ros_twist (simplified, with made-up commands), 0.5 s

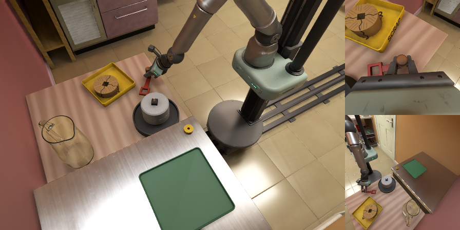R 579 -198 41, 46 -49 -74, -73 -69 0, 24. Base. Camera 858 595 944, -25 -48 -84, -88 48 0

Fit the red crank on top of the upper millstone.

twist: {linear: {x: 0.018, y: 0.076, z: 0.164}, angular: {x: 0.00, y: -0.01, z: 0.05}}
gripper: {position: 0.000}
cmd_vel: {linear: {x: 0.000, y: 0.000}, angular: {z: 0.000}}
